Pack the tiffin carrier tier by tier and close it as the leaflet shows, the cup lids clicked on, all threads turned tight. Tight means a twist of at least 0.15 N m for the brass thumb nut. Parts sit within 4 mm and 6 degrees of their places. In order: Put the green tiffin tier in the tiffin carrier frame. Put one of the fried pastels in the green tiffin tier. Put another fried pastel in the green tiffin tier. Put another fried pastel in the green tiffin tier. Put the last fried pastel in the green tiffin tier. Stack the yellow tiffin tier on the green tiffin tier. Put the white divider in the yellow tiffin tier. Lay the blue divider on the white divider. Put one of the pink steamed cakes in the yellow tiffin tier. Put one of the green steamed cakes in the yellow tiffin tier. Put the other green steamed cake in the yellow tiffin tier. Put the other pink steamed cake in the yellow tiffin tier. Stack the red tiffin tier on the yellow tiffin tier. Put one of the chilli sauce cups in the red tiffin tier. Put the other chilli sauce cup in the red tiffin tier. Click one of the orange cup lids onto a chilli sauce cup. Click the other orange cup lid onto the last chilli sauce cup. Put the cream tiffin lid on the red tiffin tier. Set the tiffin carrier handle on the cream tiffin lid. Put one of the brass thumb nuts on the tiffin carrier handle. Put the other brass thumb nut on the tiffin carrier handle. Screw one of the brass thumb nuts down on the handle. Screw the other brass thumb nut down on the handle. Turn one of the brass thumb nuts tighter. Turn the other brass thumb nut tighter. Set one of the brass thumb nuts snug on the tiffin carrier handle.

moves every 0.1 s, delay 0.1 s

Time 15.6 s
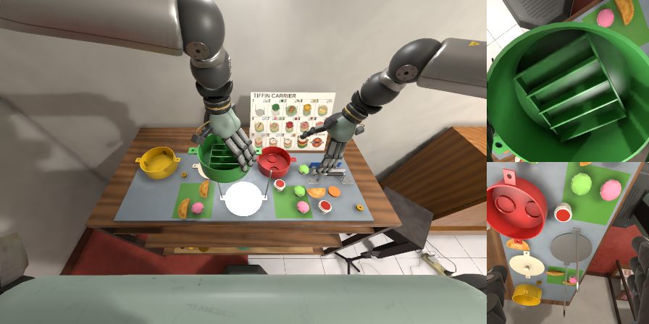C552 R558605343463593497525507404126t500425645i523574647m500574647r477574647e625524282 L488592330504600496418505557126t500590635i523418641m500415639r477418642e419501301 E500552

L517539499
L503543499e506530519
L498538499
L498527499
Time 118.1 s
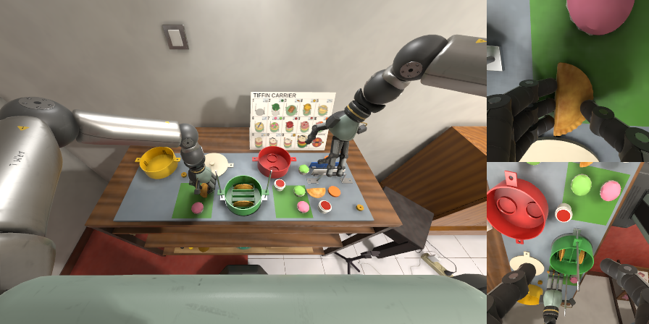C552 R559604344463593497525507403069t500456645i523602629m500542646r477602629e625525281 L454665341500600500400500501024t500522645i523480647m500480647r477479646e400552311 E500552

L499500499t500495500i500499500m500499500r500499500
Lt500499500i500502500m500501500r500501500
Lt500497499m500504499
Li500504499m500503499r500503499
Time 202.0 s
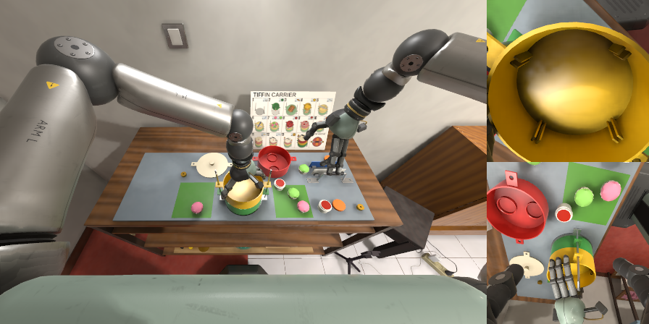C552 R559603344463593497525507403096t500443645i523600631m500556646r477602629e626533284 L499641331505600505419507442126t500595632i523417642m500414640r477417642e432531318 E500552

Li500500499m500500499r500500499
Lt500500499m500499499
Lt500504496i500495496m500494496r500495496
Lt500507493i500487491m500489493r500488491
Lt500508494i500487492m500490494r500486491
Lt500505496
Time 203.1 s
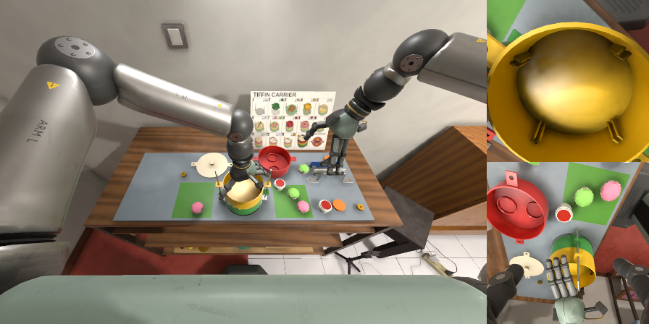C552 R559603344463593497525507403096t500443645i523600631m500556646r477602629e626533284 L499641331505600505419507442126t500601626i523403632m500403632r477403632e432531318 E500552

L499484499
L499483498
L499485499
L499489499
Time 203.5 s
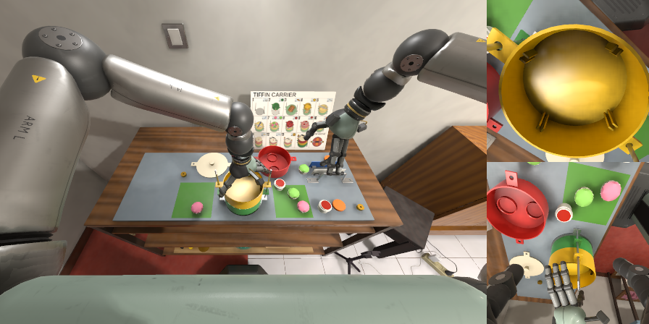C552 R559603344463593497525507403096t500443645i523600631m500556646r477602629e626533284 L499635331505600505419507442126t500598629i523403632m500403632r477403632e430528317 E500552

hold
L499499499
hold
hold
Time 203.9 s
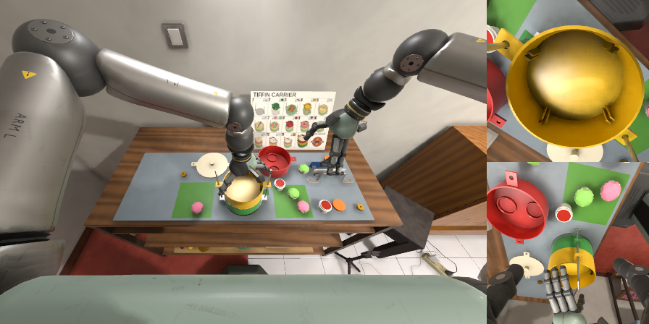C552 R559603344463593497525507403096t500443645i523600631m500556646r477602629e626533284 L499633331505600505419507442126t500598629i523403632m500403632r477403632e430526316 E500552

Rt500499500i500502498r500499501
Rt500494501i500495503m500505501r500492506
Rt500488501i500488508m500511501r500482512
Rt500486501i500482512m500514501r500476515
Rt500487499i500486508r500479512
Rm500507499
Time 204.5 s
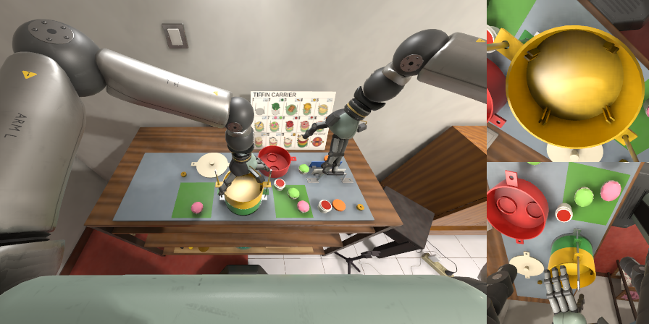C552 R559603344463593497525507403117t500432646i523586642m500567647r477587640e626533284 L499633331505600505419507442126t500598629i523403632m500403632r477403632e430526316 E500552

Ri500499500
hold
Ri500504497r500499500
R501501499t500504500i500497498m500496500r500496500 L499496499
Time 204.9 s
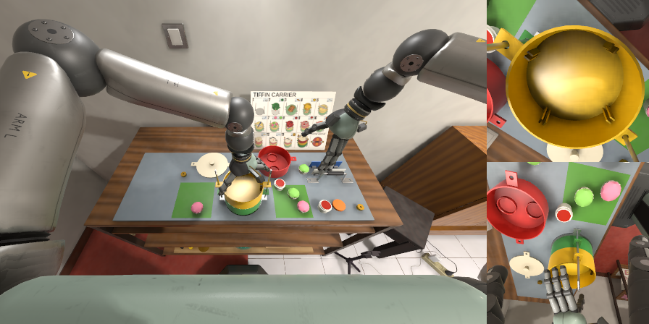C552 R559603344463593497525507403126t500424645i523574648m500573647r477574647e626533284 L499633331505600505419507442126t500598629i523403632m500403632r477403632e430526316 E500552

R504504499501501499500t500508500i500493498m500493500r500493500e500497499 L499490499
R511510501501503497500t500511500i500490498m500490500r500491500e501494497 L499479499
R519517503502504494500t500511500i500493498m500490500r500490500 L499465499e496478492
R528524504504506492500t500509500i500493499m500490500r500490500 L497454499500502500500e493472488
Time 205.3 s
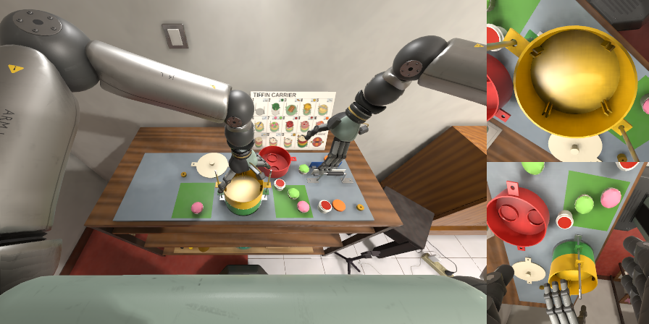C552 R563607345465594499523507403113t500433645i523564647m500564647r477565647e627532282 L499627331505600505419507442126t500598629i523403632m500403632r477403632e429524315 E500552

R535531505504507491500t500507500i500492500m500489500r500489500 L495445500500505499500e488468484
R538534507505508490500t500506500i500490500m500489500r500489500 L488450501501514499500
R539536507505509489500t500506500i500489500m500489500r500489500 L477466503502525498500
R539535507506509490500t500507500i500489500m500489500r500489500 L470483505502532497500
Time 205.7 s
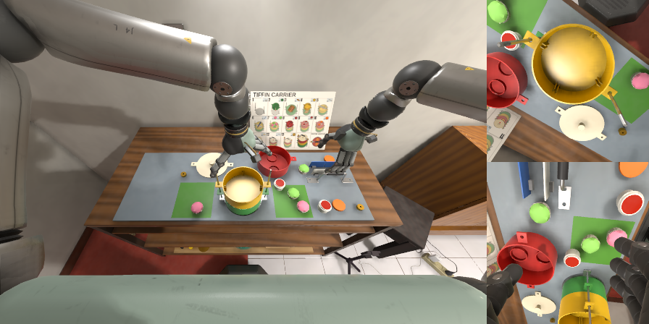C552 R579621348479597508513511401092t500442645i523554647m500551647r477552647e629536280 L495606332507600506411509456126t500598629i523403632m500403632r477403632e423511309 E500552

R538535508506508490500t500507500i500489500m500488500r500489500 L467493506502535496500
R536533507506507490500t500508500i500489500m500488500r500489500 L468498506503536497500e467499487
R532528505505507492500t500509500i500488500m500488500r500489500 L469500505504536497500e471499486
R524520503504505494500t500510500i500488500m500488500r500488500 L469500505504535497500e471500486
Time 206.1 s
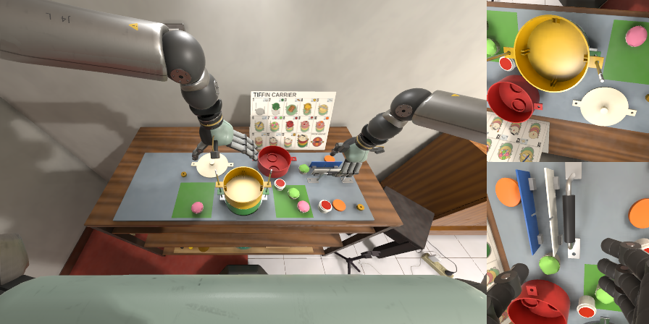C552 R596636352494598517504517402071t500449646i523541647m500538647r477540647e632542277 L482603335515599504401515507126t500598629i523403632m500403632r477403632e408509302 E500552

R515513502503503496500t500510500i500488500m500495500r500494500 L469500505505534497500e472503486
R507506500502502498500t500510500i500495500m500495500r500495500 L468499506506534496500e473503485
R501501499501501499500t500509500i500495500r500496500 L468500505506535496500
R499499499t500510500 L469500505507535496500
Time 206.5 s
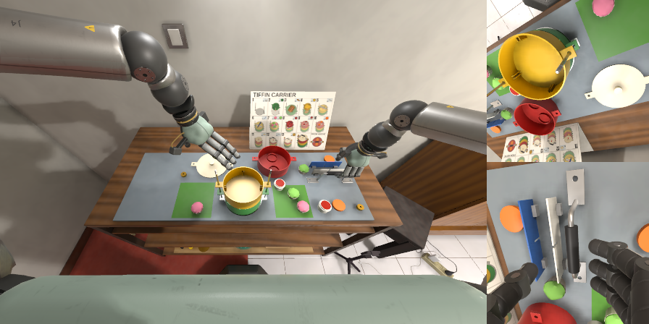C552 R602641353499598521500521402052t500460646i523530647m500530647r477531647e633544276 L469603337522598502419517556126t500598629i523403632m500403632r477403632e394509295 E500552

R499499499t500501499r500498499 L470500505508534496500
Rt500504499i500497499m500497499r500497499 L469499505508534496500e478513488
Ri500500499m500500499r500499500 L469499505508534496500e477518489
Rt500505500 L469500505509533495500e481517490
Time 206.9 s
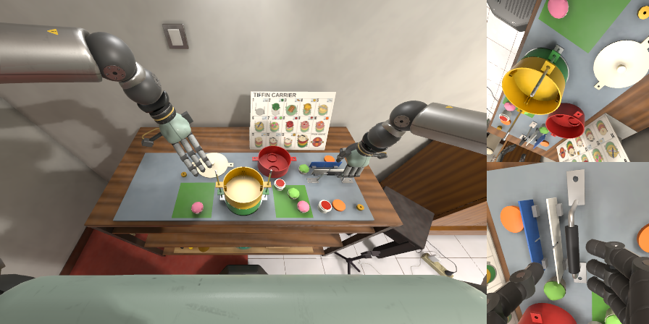C552 R602641353500598521500521402044t500465645i523527647m500527646r477527646e633544276 L456603340529596500459512590126t500598629i523403632m500403632r477403632e383513289 E500552

Rt500501500i500501500m500501500 L469500506510533495500e482516490
Rt500503499i500498500m500499500r500498499 L471500505510532496500e485515492
Rt500501500i500500501m500500501r500501500 L475500504509528496500
Rr500499500 L481500503507522497500
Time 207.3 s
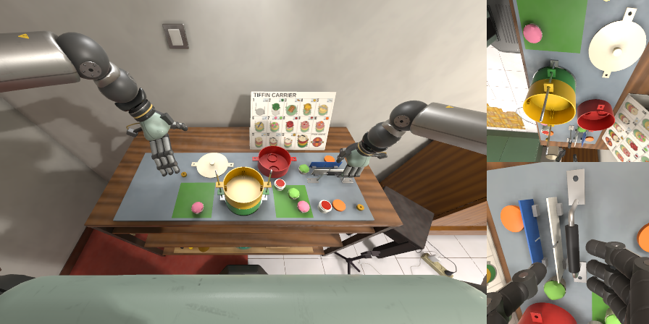C552 R602641353500598521500521402041t500468645i523527646m500527646r477527646e633544276 L443603343535594498506500600126t500598629i523403632m500403632r477403632e375520283 E500552

Rt500504500i500499500m500499500r500499500 L488499502505514498500
Rt500502500i500501500m500501500r500501500 L494499500502508499500
Rr500501500
Ri500501500m500501500
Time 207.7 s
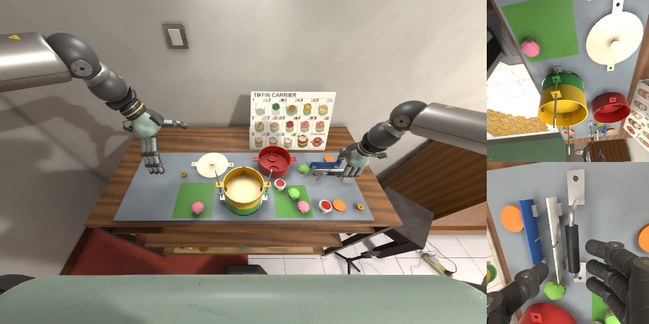C552 R602641353500598521500521402040t500470645i523527647m500527647r477527647e633544276 L439603344538593496525494597126t500598629i523403632m500403632r477403632e373521281 E500552

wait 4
R500499499 L500500499
hold
hold
hold
R499502499
R499507500
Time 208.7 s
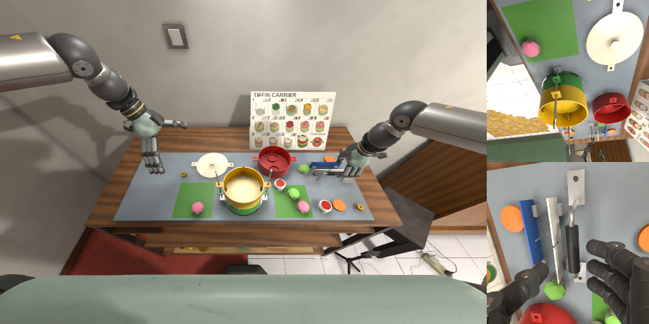C552 R602641353500598521500521402040t500470645i523528647m500528647r477528647e633544276 L439604344538593496525494597126t500598629i523403632m500403632r477403632e373521282 E500552

R498515500500501499500
R498521501
R499521500
R499517499
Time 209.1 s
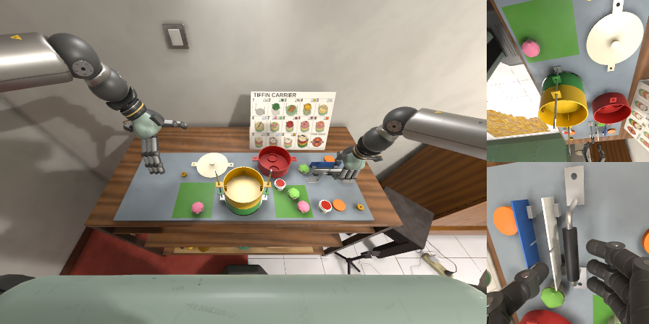C552 R602648354501598520500520402040t500470645i523528647m500528647r477528647e632546279 L439603344538593496525494597126t500598629i523403632m500403632r477403632e373521282 E500552

R500512498
R500508499
hold
R499500499
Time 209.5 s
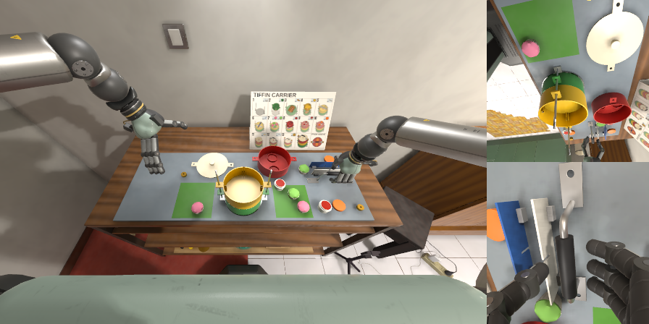C552 R602654354501598520500520402040t500470645i523528647m500528647r477528647e631549280 L439603344537593496525494597126t500598629i523403632m500403632r477403632e373521281 E500552

hold
hold
R500497500t500501500i500498500m500498500r500498500
R501496500t500504500i500495500m500495500r500495500
Ri500495500
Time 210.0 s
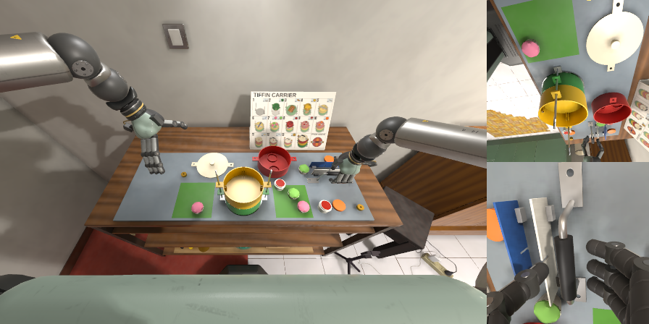C552 R602654354501598521500521402040t500470645i523528647m500528647r477527647e631549280 L439603344538593496525494597126t500598629i523403632m500403632r477403632e373521281 E500552

Rt500504500i500495500m500495500r500495500
Rt500504500i500495500m500495500r500495500
Rt500504500i500495500m500495500r500495500
Rt500504500i500495500m500495500r500495500
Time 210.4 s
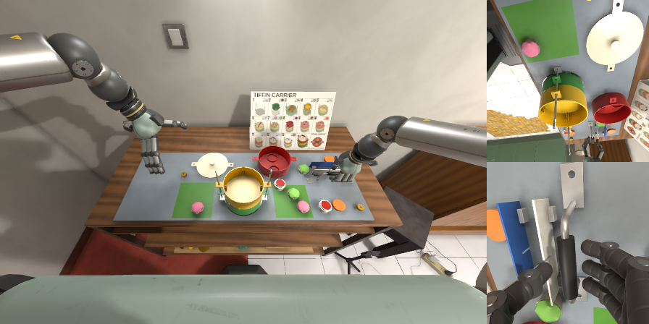C552 R602654354501598521500521402030t500475645i523522647m500522647r477522647e631549280 L439604344538593496525494597126t500598629i523403632m500403632r477403632e373521281 E500552

Rt500504500i500495500m500495500r500495500
Rt500504500i500495500m500495500r500495500
Rt500504500i500495500m500495500r500495500
Rt500504500i500495500m500495500r500495500
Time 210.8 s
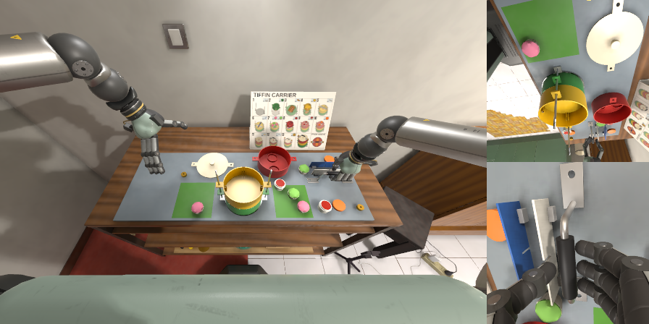C552 R602654354501598521500521402020t500479645i523516647m500516647r477516647e631549280 L439604344538593496525494597126t500598629i523403632m500403632r477403632e373521281 E500552

Rt500504500i500495500m500495500r500495500
Rt500501500i500499500m500499500r500499500
Rt500504499i500498499m500499499r500498499
Rt500508497i500497498m500498498r500497498
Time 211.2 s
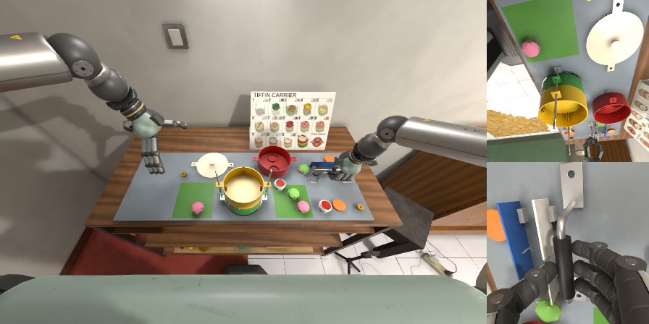C552 R602653354501598521500521402016t500480645i523513647m500513647r477513647e632549280 L439603344538593496525494597126t500598629i523403632m500403632r477403632e373521282 E500552

Rt500509496i500496498m500496498r500496498
hold
Rt500509497i500495498m500495499r500495498
hold
R500498498
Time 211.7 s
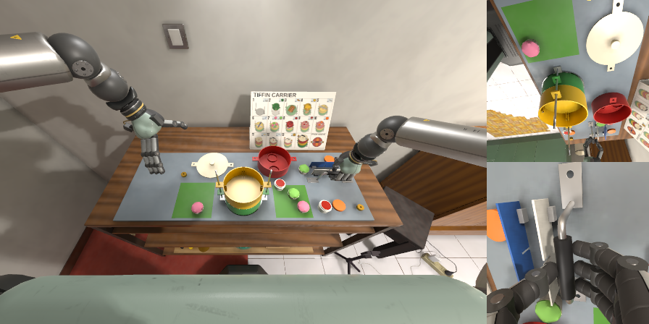C552 R602654354501598521500521402014t500482644i523513647m500513646r477513647e631549280 L439604344538593496525494597126t500598629i523403632m500403632r477403632e373521281 E500552

R500495497
R500492495
R500493488
R500496480
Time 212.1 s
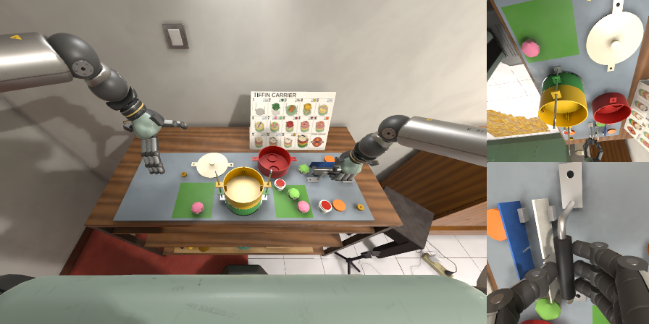C552 R602652353501598521500521402014t500481645i523513647m500513647r477513646e632548279 L439604344538593496525494597126t500598629i523403632m500403632r477403632e373521281 E500552

R499499478
R499501480 L500499498
R500504487
R500505494
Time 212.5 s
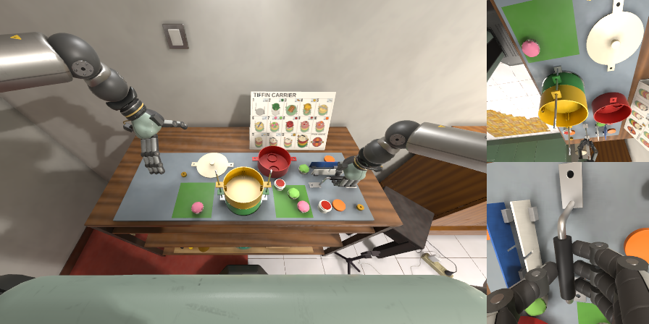C552 R602652345501598521500521402014t500481645i523513647m500513647r477513646e636549272 L439603344538593496525494597126t500598629i523403632m500403632r477403632e373521282 E500552

hold
hold
R499499499
hold
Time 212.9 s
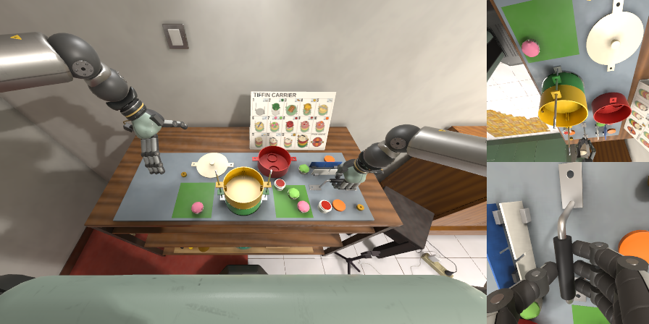C552 R602653344501598520500520402014t500481645i523513647m500513647r477513646e636550272 L439604344538593496525494597126t500598629i523403632m500403632r477403632e373521281 E500552

Rt500506498i500496499m500496499r500496499
Rt500502500i500499500m500499500r500499500
Rt500499500i500501500m500501500r500501500
hold
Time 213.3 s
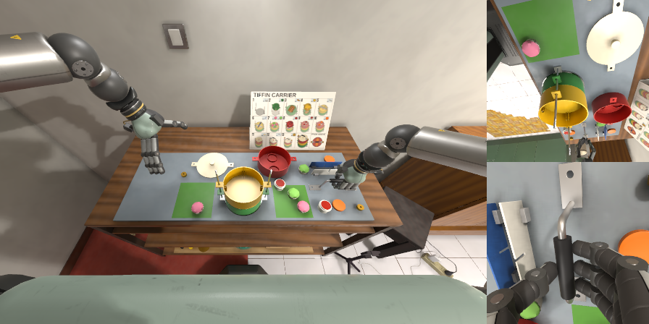C552 R602653344501598521500521402015t500481645i523513647m500513647r477513647e636550272 L439603344538593496525494597126t500598629i523403632m500403632r477403632e373521282 E500552

R500499499t500499500i500501500m500501500r500501500
Ri500501500m500501500r500501500
Rt500497500i500503500m500503500r500503500
Rt500493500i500509500m500508500r500509500
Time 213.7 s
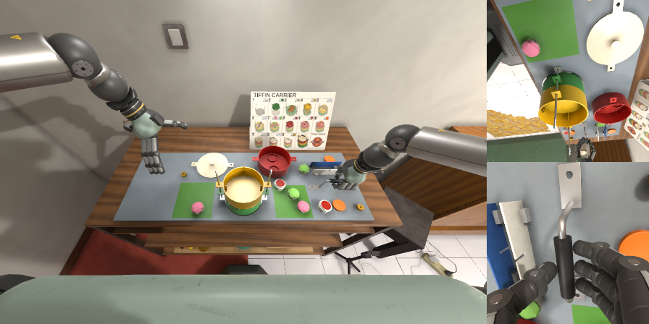C552 R602653344501598521500521402018t500479645i523515647m500515647r477515647e636550272 L439603344538593496525494597126t500598629i523403632m500403632r477403632e373521282 E500552

Rt500491500i500511500m500511500r500511500
Rt500493500
Rt500497500
hold
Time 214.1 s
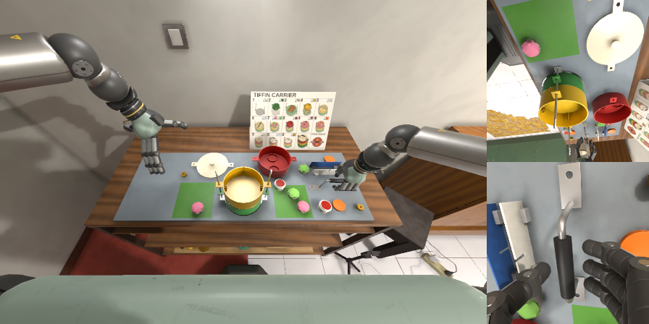C552 R602653344501598521500521402036t500472645i523525647m500525647r477525647e636550272 L439603344538593496525494597126t500598629i523403632m500403632r477403632e373521282 E500552

Rt500501500
R500495499
R500490499
R499485499
R499483499
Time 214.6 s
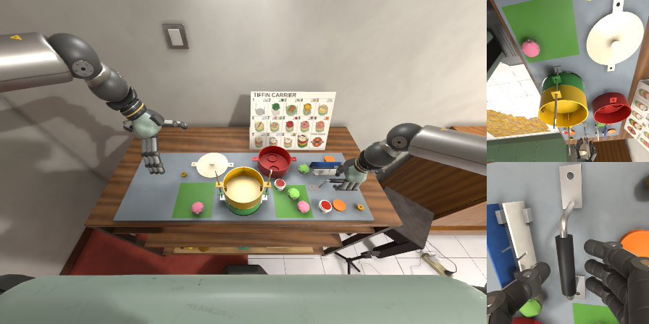C552 R602652344501598521500521402037t500472645i523526647m500526647r477526647e636549271 L439603344538593496525494597126t500598629i523403632m500403632r477403632e373521281 E500552

R499483499
R500487499
R500492499
hold
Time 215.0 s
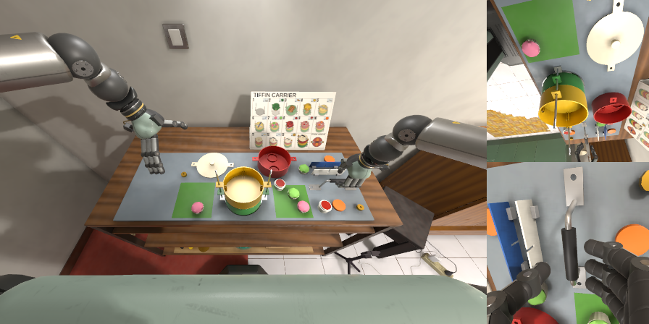C552 R602645344501598521500521402036t500472645i523526647m500526647r477526647e637548270 L439603344538593496525494597126t500598629i523403632m500403632r477403632e373521282 E500552

hold
hold
R499496504498500500500t500504500i500496500m500495500r500496500
R497492511495500500500t500506500i500494500m500494500r500494500
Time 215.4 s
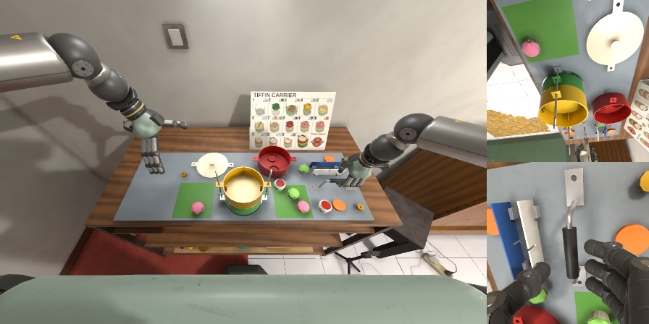C552 R602645344501598520500520402036t500472645i523526647m500526647r477526647e637547269 L439603344538593496525494597126t500598629i523403632m500403632r477403632e373521282 E500552

R495490523490500500500m500494500e475486544
R493491533485499500500t500506500i500494500m500495500r500494500 Le500504502
R492502535484499500500t500504499i500497499m500497499r500497499
R491515531485500500500t500512496i500493498m500492498r500493498
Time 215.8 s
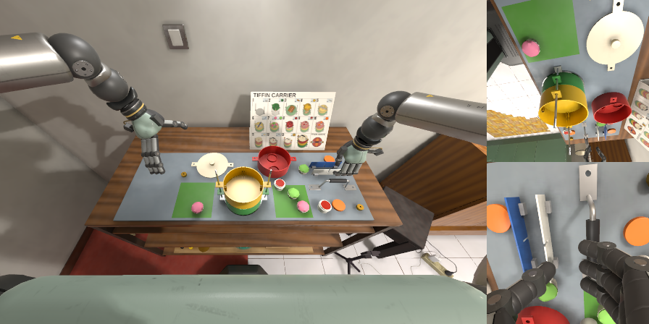C552 R600641355500600503500503400023t500478645i523519647m500519647r477519647e627543285 L439603344537593496525494597126t500598629i523403632m500403632r477403632e373521282 E500552

R494516521490500500500t500502500i500499500m500498500r500499500
R498511510495500500500t500507498i500496499m500496499r500496499
R501505502t500497502i500502501m500503501r500502501
R501501500t500497501m500502500
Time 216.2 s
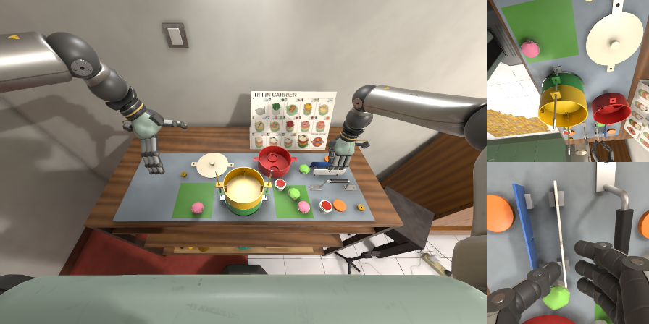C552 R598647362500599489500489401013t500485644i523516646m500515646r477516646e612546302 L439603343538593496525494597126t500598629i523403632m500403632r477403632e373522281 E500552

hold
hold
hold
hold
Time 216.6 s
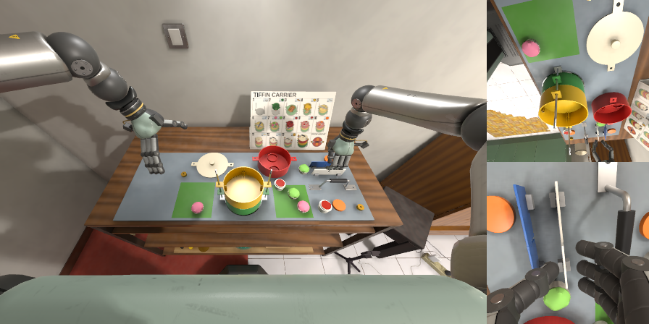C552 R598648363500599490500490401018t500481645i523517647m500517646r477517647e611546303 L439603344538593496525494597126t500598629i523403632m500403632r477403632e373522281 E500552

R499505498
R499512498 L500499498
R499520499
R500524499
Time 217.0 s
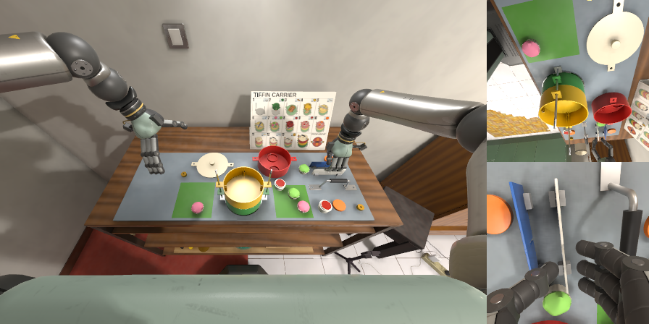C552 R598651363500599490500490401019t500481645i523517647m500517646r477518647e610548304 L439603343538593496525494597126t500598629i523403632m500403632r477403632e373522281 E500552

R500521499
R500514499
R499506499
hold
